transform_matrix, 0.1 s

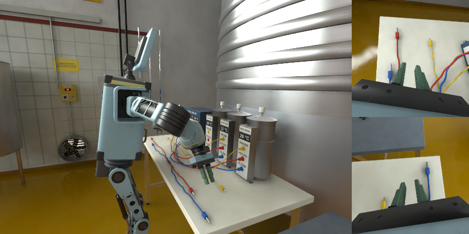R 310 -493 117, 10 -56 -82, -98 -18 0, 24. L 311 375 118, 16 55 -82, 97 -26 1, 24. Base. Camera -92 -1095 546, 35 92 -18, 93 -36 1
right matrix: 0.150 -0.983 0.102 0.310 -0.810 -0.181 -0.558 -0.493 0.567 0.001 -0.824 0.117; gripper: 0.024
left matrix: 0.205 0.966 0.155 0.311 0.792 -0.257 0.554 0.375 0.575 0.009 -0.818 0.118; gripper: 0.024
base: 0.000 0.000 0.000

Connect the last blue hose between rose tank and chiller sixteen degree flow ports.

right matrix: 0.036 -0.999 0.023 0.278 -0.823 -0.043 -0.567 -0.529 0.567 0.001 -0.824 0.097
left matrix: 0.098 0.993 0.069 0.278 0.811 -0.120 0.572 0.368 0.576 0.000 -0.817 0.098
